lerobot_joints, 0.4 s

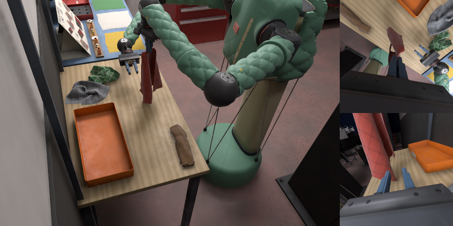R joints 65 55 -85 107 -21 37 -95, 710 -99 992, -1 98 -18, 100 1 0, 30. L joints 99 35 -83 114 102 -97 -75, 659 43 1222, 0 0 -100, 42 -91 0, 3. Torso joints 732. Base. Camera 967 1176 2011, -25 -65 -72, -95 31 5
{"right_j1.pos": 64.8, "right_j2.pos": 55.5, "right_j3.pos": -84.9, "right_j4.pos": 106.8, "right_j5.pos": -20.9, "right_j6.pos": 37.3, "right_j7.pos": -95.1, "right_grip.pos": 28, "left_j1.pos": 99.4, "left_j2.pos": 35.4, "left_j3.pos": -83.3, "left_j4.pos": 114.3, "left_j5.pos": 101.7, "left_j6.pos": -97.4, "left_j7.pos": -75.0, "left_grip.pos": 3, "t1.pos": 732.4, "forward.pos": 0.0, "left.pos": 0.0, "turn_left.pos": 0.0}

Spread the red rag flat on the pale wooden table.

{"right_j1.pos": 65.0, "right_j2.pos": 54.6, "right_j3.pos": -85.0, "right_j4.pos": 106.2, "right_j5.pos": -21.1, "right_j6.pos": 38.1, "right_j7.pos": -95.0, "right_grip.pos": 24, "left_j1.pos": 99.4, "left_j2.pos": 35.5, "left_j3.pos": -83.3, "left_j4.pos": 114.3, "left_j5.pos": 101.7, "left_j6.pos": -97.4, "left_j7.pos": -75.0, "left_grip.pos": 5, "t1.pos": 732.4, "forward.pos": 0.0, "left.pos": 0.0, "turn_left.pos": 0.0}
